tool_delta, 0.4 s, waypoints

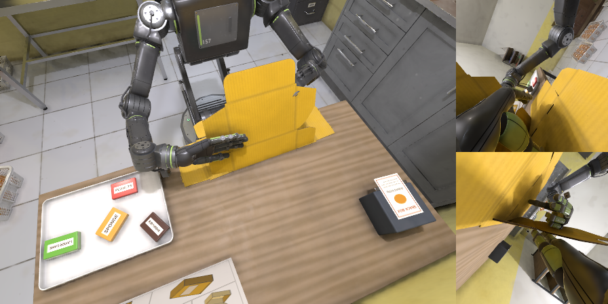R 4 510 205, 80 1 -60, 60 5 80, 30, tips 55 103 76, 26 142 97, 4 154 101, -18 145 97, -40 122 87. L 27 584 357, -31 82 -48, 88 44 17, 96, tips 13 12 123, 24 -106 124, 6 -106 125, -10 -40 66, -21 -39 60. Base. Camera 1447, 1 89 46, 100 -1 0

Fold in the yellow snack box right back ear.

R517487522500514516499t502502496i500501498m500499500r500500500l500502497 L505505512503501499500t512497501i500500500m500500501r500500501l500500500 B500500500
